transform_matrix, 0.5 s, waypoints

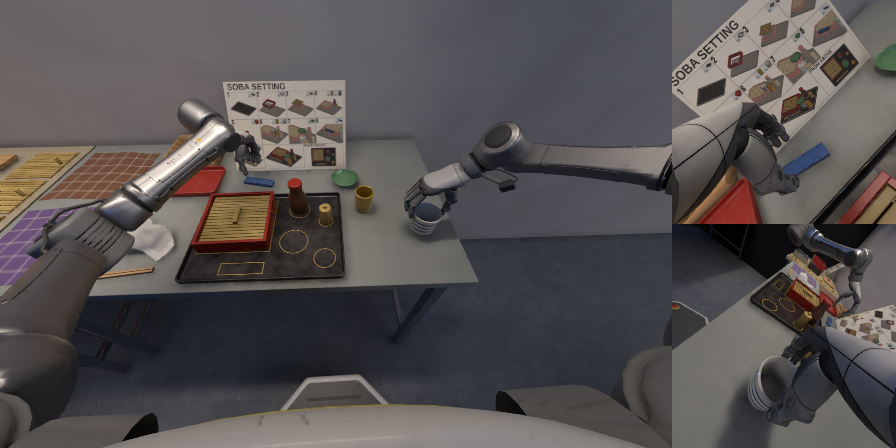R 563 -283 905, 0 0 -100, 9 100 0, 70, tips 11 7 134, 26 93 135, 7 93 136, -11 88 132. L 798 247 912, -1 0 -100, -97 26 1, 53, tips 13 -16 134, 25 -86 135, 6 -86 135, -11 -86 131. Base. Head -3 50. Camera 134 -5 1387, 64 -3 -77, -5 -100 0
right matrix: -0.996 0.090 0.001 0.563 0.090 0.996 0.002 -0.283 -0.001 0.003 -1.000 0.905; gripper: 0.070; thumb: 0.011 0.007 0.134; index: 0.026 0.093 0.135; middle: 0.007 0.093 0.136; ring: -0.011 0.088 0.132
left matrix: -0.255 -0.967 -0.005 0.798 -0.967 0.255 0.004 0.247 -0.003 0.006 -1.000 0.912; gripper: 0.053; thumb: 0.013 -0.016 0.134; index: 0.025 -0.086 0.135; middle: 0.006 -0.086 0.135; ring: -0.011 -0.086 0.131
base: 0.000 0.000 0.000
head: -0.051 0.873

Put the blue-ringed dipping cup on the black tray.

right matrix: -0.994 0.105 0.036 0.550 0.105 0.994 -0.010 -0.236 -0.036 -0.006 -0.999 0.926; gripper: 0.055; thumb: 0.011 0.022 0.134; index: 0.025 0.084 0.135; middle: 0.007 0.087 0.134
left matrix: -0.255 -0.967 -0.005 0.798 -0.967 0.255 0.004 0.248 -0.002 0.006 -1.000 0.912; index: 0.025 -0.085 0.135; ring: -0.011 -0.087 0.131
head: -0.050 0.873
